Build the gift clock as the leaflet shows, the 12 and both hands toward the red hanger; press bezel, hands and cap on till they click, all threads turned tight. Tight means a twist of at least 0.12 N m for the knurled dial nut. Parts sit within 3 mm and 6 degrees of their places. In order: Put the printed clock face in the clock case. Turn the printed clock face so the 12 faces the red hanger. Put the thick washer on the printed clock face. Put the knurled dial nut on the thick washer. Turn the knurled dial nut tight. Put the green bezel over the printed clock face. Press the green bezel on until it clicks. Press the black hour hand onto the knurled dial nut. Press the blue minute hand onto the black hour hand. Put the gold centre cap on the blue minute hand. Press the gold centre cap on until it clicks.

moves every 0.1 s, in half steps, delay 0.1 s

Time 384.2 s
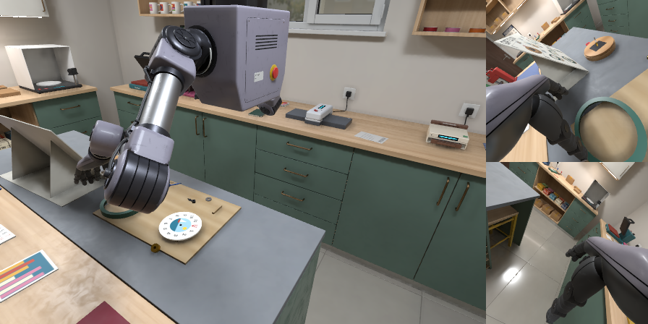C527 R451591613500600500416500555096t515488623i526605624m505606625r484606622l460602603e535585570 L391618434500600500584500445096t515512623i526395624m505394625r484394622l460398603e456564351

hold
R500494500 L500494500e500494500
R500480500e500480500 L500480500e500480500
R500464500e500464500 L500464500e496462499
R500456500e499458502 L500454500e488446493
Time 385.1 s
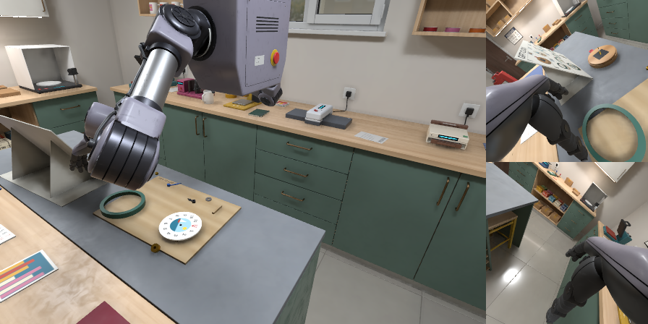C527 R451578613500600500416500555096t515488623i526605624m505606625r484606622l460602603e535573571 L391605434500600500584500445096t515512623i526395624m505394625r484394622l460398603e453550350

hold
hold
L500498500
hold
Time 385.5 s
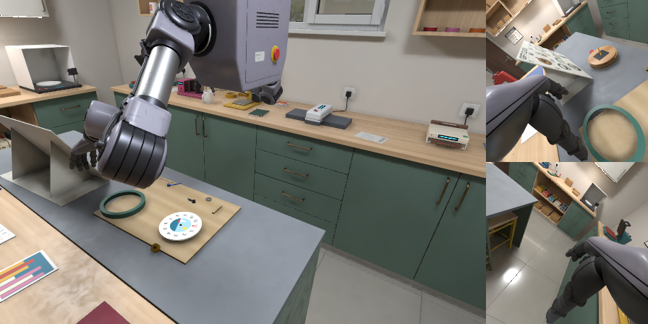C527 R451578613500600500416500555096t515488623i526605624m505606625r484606622l460602603e535572570 L391605434500600500584500445096t515512623i526395624m505394625r484394622l460398603e456551351

E497500
E481498
E454495
E422492
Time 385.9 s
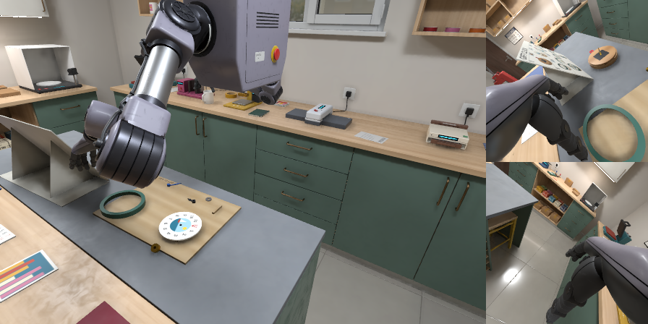C527 R451578613500600500416500555096t515488623i526605624m505606625r484606622l460602603e535572570 L391604434500600500584500445096t515512623i526395624m505394625r484394622l460398603e456550351

E392489
E367487
E353485
E348485
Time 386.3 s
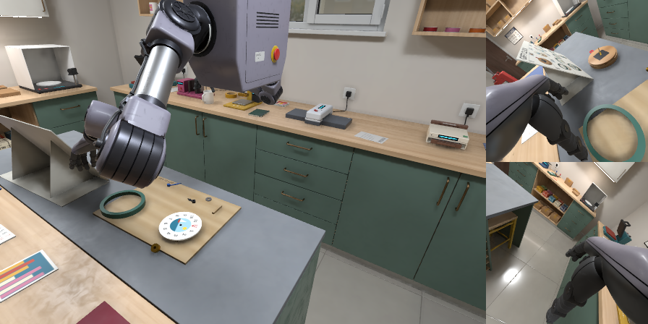C527 R451578613500600500416500555096t515488623i526605624m505606625r484606622l460602603e535572570 L391604434500600500584500445096t515512623i526395624m505394625r484394622l460398603e456550351

E354485
E370487
E394489
E427492
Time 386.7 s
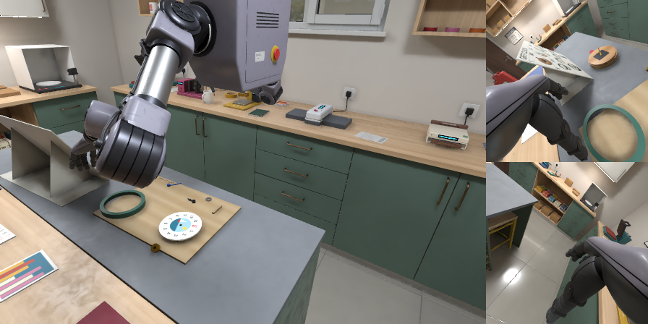C527 R451578613500600500416500555096t515488623i526605624m505606625r484606622l460602603e535572570 L391604434500600500584500445096t515512623i526395624m505394625r484394622l460398603e456550351

hold
hold
hold
hold
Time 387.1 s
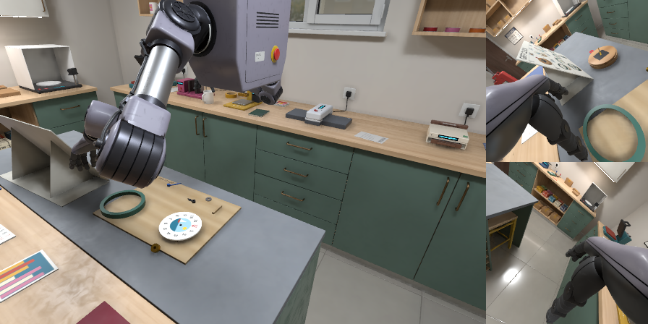C527 R451578613500600500416500555096t515488623i526605624m505606625r484606622l460602603e535572570 L391604434500600500584500445096t515512623i526395624m505394625r484394622l460398603e456550351

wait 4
Rm500487500r500495501
Rm500461491r502472499l503485506
Rm500443468r505440477l510455501
Ri500499500m500452453r504441451l513437477
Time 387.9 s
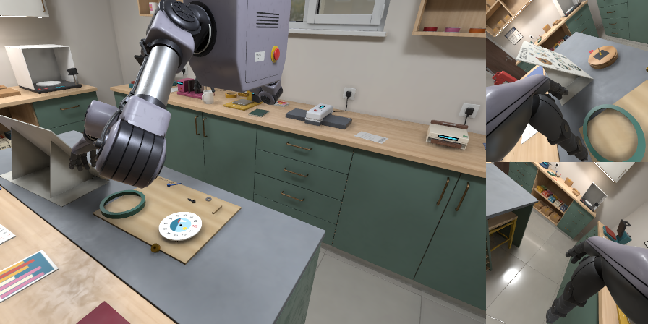C527 R451578613500600500416500555096t515488623i526605624m505599625r484603622l460602603e535572570 L391604434500600500584500445096t515512623i526395624m505394625r484394622l460398603e456550351

Rm500476459r502465451l509453453
Rm500494478r500491467l504479459
Ri500501500r500499487l500498479
Rr500500494l500499494
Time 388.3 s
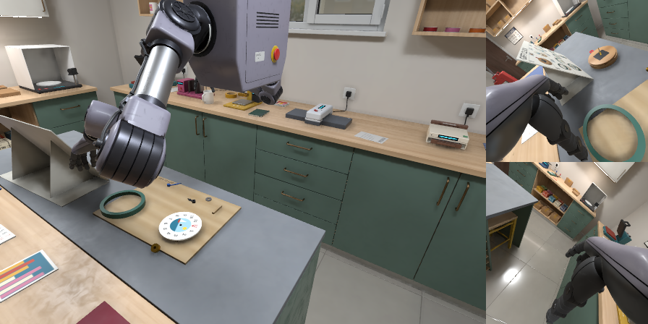C527 R451578613500600500416500555071t515488623i526604625m505544578r489540575l473536574e535572570 L391604434500600500584500445096t515512623i526395624m505394625r484394622l460398603e456550351

Rl500501496
Lm500513500r500505501
Lm500539491r502528499l503515506
Lm500557468r505560477l510545501
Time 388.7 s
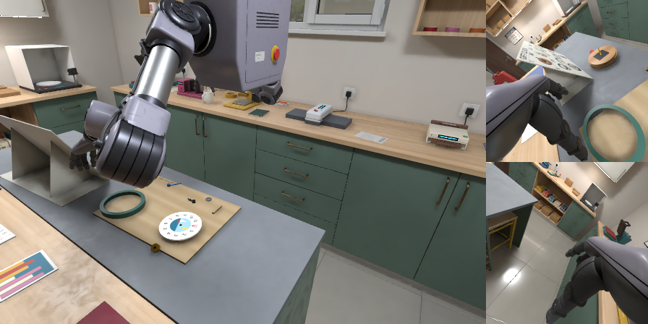C527 R451578613500600500416500555072t515488623i526605625m505544575r489540566l473537560e535572570 L391604434500600500584500445096t515512623i526395624m505396625r484394622l460398603e456550351

Li500501500m500547453r504559452l513563477
Lm500524459r502535451l509547453
Lr500509466l504521459
Li500499500m500501493l500502479
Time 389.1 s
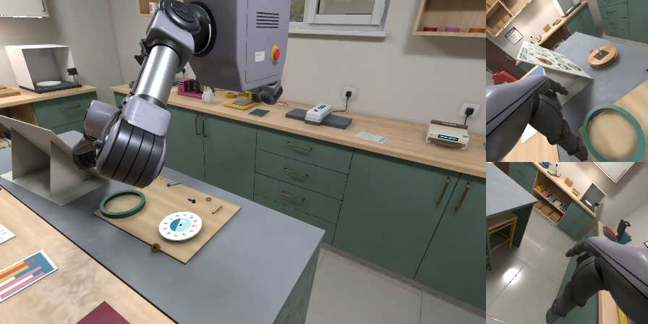C527 R451578613500600500416500555072t515488623i526605625m505544575r489540566l473538560e535572570 L391604434500600500584500445072t515512623i526396625m505454588r489458589l472454595e456550351

Lr500500494l500501494
Ll500499496 B500500501
B500499506
B499497513
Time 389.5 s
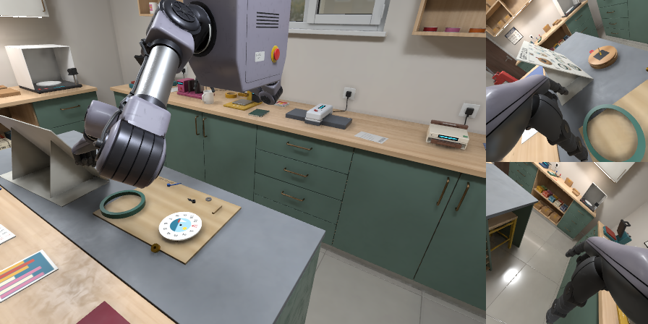C527 R451578613500600500416500555072t515488623i526605625m505544575r489540566l473538560e535572570 L391604434500600500584500445072t515512623i526395624m505456575r489460566l473464562e456550351

B499495521
B498493528
B498491536
B498490543
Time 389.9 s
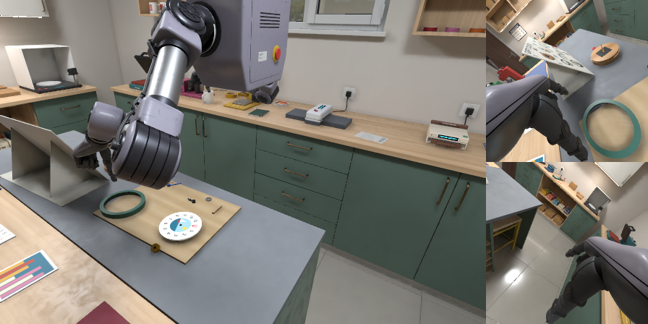C527 R443578611500600500413500550072t515488623i526605625m505544575r489540566l473538560e530572573 L395604429500600500587500450072t515512623i526395625m505456575r489460566l473462560e464550350

B498489549
B497488555
B496486561
B497484566
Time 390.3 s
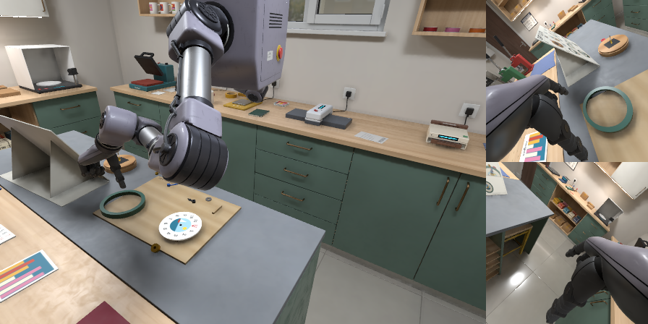C527 R428578606500600500408500538072t515488623i526605625m505544575r489540566l473538560e517572580 L403604419500600500592500462072t515512623i526395625m505456575r489460566l473462560e485550350

B497483570
B497483573
B496483576
B496482579
